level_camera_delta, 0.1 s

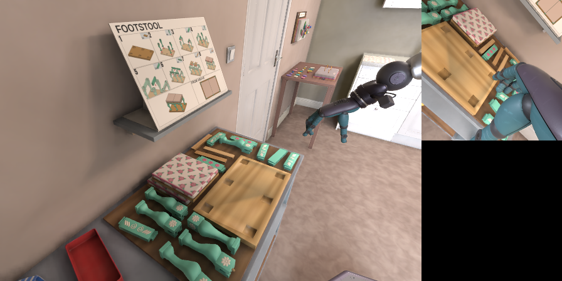R 382 365 589, 0 100 0, -93 0 36, 92, tips 15 -12 123, 19 106 124, 4 85 123, -13 91 123, -28 98 105. Base. Camera 659, 1 55 84, 100 -1 0

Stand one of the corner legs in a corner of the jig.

R500500500500500500479i496500500m502458456r503448447l507438468
